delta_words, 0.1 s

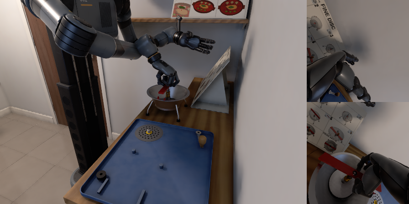R 64 328 803, -1 100 6, 89 4 -45, 10, tips 17 28 108, 25 63 109, 6 45 64, -14 43 57. L 205 113 831, 8 -17 -98, -91 -42 0, 96, tips 17 13 122, 29 -106 123, 6 -107 125, -18 -107 121. Base. Camera 467, 0 45 89, 100 1 0

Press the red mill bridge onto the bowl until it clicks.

R right 1 down 13 tipaway 0 close 10t501503499i500496498m500500500r500500499 L right 0
